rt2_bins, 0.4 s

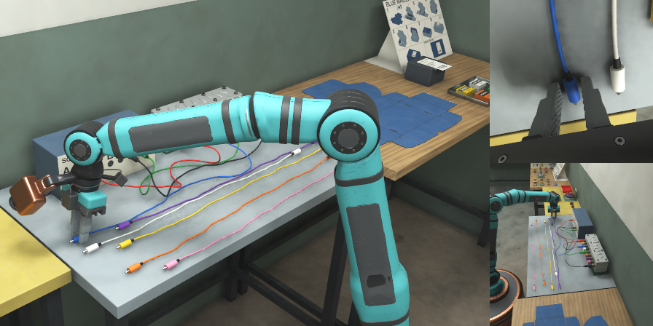R 722 303 17, 4 17 -98, -97 26 0, 23. Camera -126 1131 865, 41 -77 -49, -86 -50 6

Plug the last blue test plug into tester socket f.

0 128 128 128 128 128 128 255
